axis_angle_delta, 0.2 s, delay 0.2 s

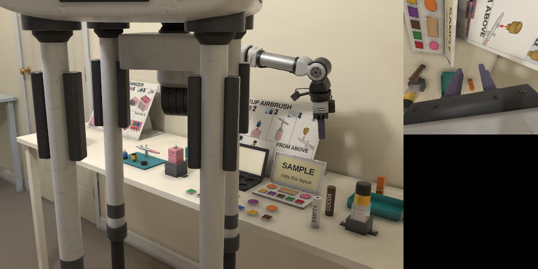R 528 -425 1005, 15 -13 -98, 98 -11 16, 35. Base. Camera -852 -253 1364, 95 17 -27, 18 -98 1

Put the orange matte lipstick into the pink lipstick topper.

position: -2.0 -9.3 -3.9; rotation: 0.39 0.31 -0.87 11.9
base: 0.0 0.0 0.0
